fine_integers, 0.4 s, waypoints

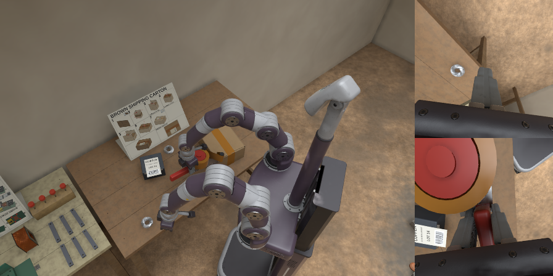R 450 -41 192, -1 -3 -100, -88 47 -1, 26. L 400 275 231, 12 2 -99, -23 97 0, 0. Base. Camera 39 690 1494, 24 -57 -78, -92 -38 -1
44968,-4098,19204,16035,-26738,369,2636,39985,27513,23064,-3481,29992,153,0,0,0,0

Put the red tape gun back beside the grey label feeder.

44978,-4331,19303,15992,-26668,288,1545,40027,27292,23111,-3473,29976,219,0,100,527,349
